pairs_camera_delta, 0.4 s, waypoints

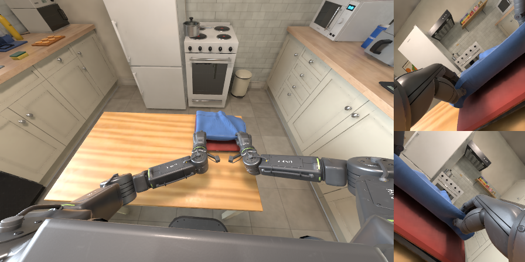R 215 42 699, 2 6 100, 2 -100 6, 1, tips 15 37 102, 18 53 106, 3 50 105, -11 45 103, -23 46 92. L 29 38 703, 2 5 100, -2 100 -5, 2, tips 15 -36 102, 19 -52 106, 6 -50 105, -11 -45 103, -23 -44 92. Base. Head 4 52. Camera 643, 0 -61 -79

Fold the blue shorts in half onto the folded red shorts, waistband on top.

R: position x=-1 y=+14 z=+2 rotation rx=-0.1 ry=+0.0 rz=+0.0 grip=-1 thumb thumb_x=+4 thumb_y=+35 thumb_z=-26 index index_x=-2 index_y=-26 index_z=-13 middle middle_x=+1 middle_y=-13 middle_z=-7 ring ring_x=+0 ring_y=-1 ring_z=+0 little little_x=+0 little_y=+0 little_z=+0 | L: position x=+0 y=+15 z=+1 rotation rx=+0.1 ry=+0.0 rz=-0.1 grip=-2 thumb thumb_x=+4 thumb_y=-35 thumb_z=-25 index index_x=-3 index_y=+29 index_z=-14 middle middle_x=-2 middle_y=+13 middle_z=-7 ring ring_x=+1 ring_y=+6 ring_z=-3 little little_x=+0 little_y=+0 little_z=+0 | base forward=+0 left=+0 turn_left=+0.0 | head pan=-0.1 tilt=+0.0
